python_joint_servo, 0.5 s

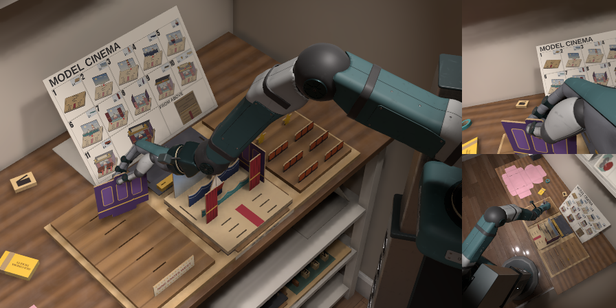R joints 99 64 86 -34 63, -17 -733 181, 44 -67 -60, -81 -58 5, 0, tips 16 38 124, 22 52 126, 4 53 125. Torso joints 782. Base. Camera 967 -263 1380, -67 -15 -73, -22 98 0
arm.servo_j([1.725, 1.121, 1.506, -0.586, 1.107])
arm.gripper.move(0.000)
arm.move_thumb(0.016, 0.038, 0.124)
arm.move_index(0.022, 0.052, 0.126)
arm.move_middle(0.004, 0.053, 0.125)
torso.move(0.782)
base.move(0.000, 0.000, 0.000)

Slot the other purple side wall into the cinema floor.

arm.servo_j([1.732, 1.108, 1.522, -0.589, 1.106])
arm.move_thumb(0.016, 0.048, 0.121)
arm.move_index(0.021, 0.046, 0.123)
arm.move_middle(0.004, 0.050, 0.124)
